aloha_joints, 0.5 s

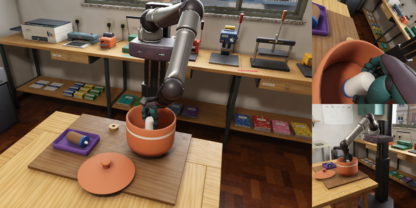R joints -44 74 -36 70 19 78 143, 509 136 144, 0 0 -100, -67 -74 0, 54, tips 15 12 124, 21 81 125, 4 81 125, -13 82 122, -27 83 109. Torso joints 925. Base. Camera 1334 357 717, -85 -21 -49, -26 97 4
[-0.766, 1.294, -0.623, 1.217, 0.338, 1.360, 2.502, 0.56, 0.015, 0.012, 0.124, 0.021, 0.081, 0.125, 0.004, 0.081, 0.125, -0.013, 0.082, 0.122, -0.027, 0.083, 0.109, 0.925, 0.000, 0.000, 0.000]

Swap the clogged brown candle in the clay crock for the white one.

[-1.031, 1.148, -0.643, 1.701, -0.111, 0.523, 1.864, 0.55, 0.015, 0.012, 0.124, 0.021, 0.081, 0.125, 0.004, 0.082, 0.125, -0.013, 0.082, 0.122, -0.027, 0.083, 0.109, 0.925, 0.000, 0.000, 0.000]
